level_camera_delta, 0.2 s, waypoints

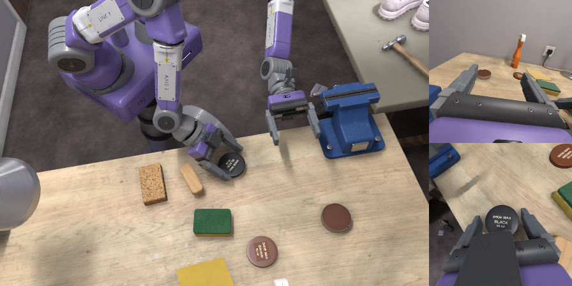R -43 888 476, 66 70 -26, -37 0 -93, 87. L 128 792 492, 14 0 -99, -99 0 -14, 94. Camera 920, -9 85 52, 99 10 0

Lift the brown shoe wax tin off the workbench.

R502490494500500500507 L500500500500500500500
